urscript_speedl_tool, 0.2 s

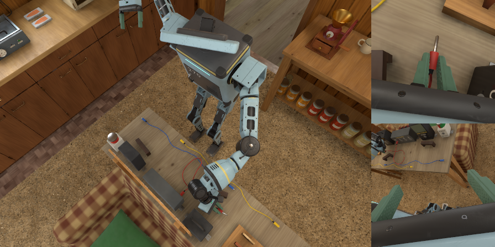R -321 861 1017, -4 66 -75, -88 33 33, 110. L 109 1269 162, 52 79 -33, -55 1 -84, 14. Base. Camera 1308, -4 89 46, 100 5 0

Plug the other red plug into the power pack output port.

speedl(in_tool([0.000, 0.000, 0.000, 0.00, 0.00, 0.00]), a=5) # right
rq_move(0) # right
speedl(in_tool([0.055, 0.004, -0.076, -0.21, 0.00, 0.26]), a=5) # left
rq_move(254) # left
set_base([0.000, 0.000, 0.00])
